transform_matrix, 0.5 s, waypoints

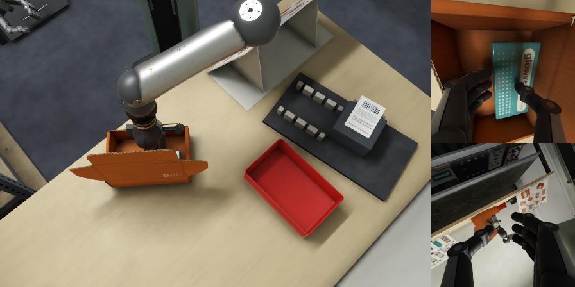R 239 -338 909, 17 95 -25, -87 26 42, 31, tips 0 -25 145, 23 23 147, 0 24 147, -23 24 146. L 570 180 872, 24 6 -97, 95 21 24, 40, tips 0 30 145, 23 -28 147, 0 -28 146, -23 -28 147. Base. Camera 848 434 1838, -34 -9 -94, -23 97 -1
right matrix: -0.462 -0.870 0.170 0.239 -0.142 0.262 0.955 -0.338 -0.875 0.417 -0.245 0.909; gripper: 0.031; thumb: 0.000 -0.025 0.145; index: 0.023 0.023 0.147; middle: 0.000 0.024 0.147; ring: -0.023 0.024 0.146
left matrix: -0.219 0.947 0.237 0.570 0.976 0.210 0.061 0.180 0.007 0.245 -0.970 0.872; gripper: 0.040; thumb: 0.000 0.030 0.145; index: 0.023 -0.028 0.147; middle: 0.000 -0.028 0.146; ring: -0.023 -0.028 0.147
base: 0.000 0.000 0.000

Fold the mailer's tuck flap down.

right matrix: -0.588 -0.788 0.181 0.263 -0.114 0.302 0.946 -0.318 -0.801 0.536 -0.268 0.926; gripper: 0.032; thumb: 0.000 -0.025 0.144; index: 0.023 0.024 0.147; middle: 0.000 0.024 0.146; ring: -0.023 0.024 0.147
left matrix: -0.285 0.930 0.231 0.569 0.958 0.274 0.079 0.177 0.010 0.244 -0.970 0.883; gripper: 0.037; thumb: 0.000 0.027 0.144; middle: 0.000 -0.027 0.146; ring: -0.023 -0.027 0.147
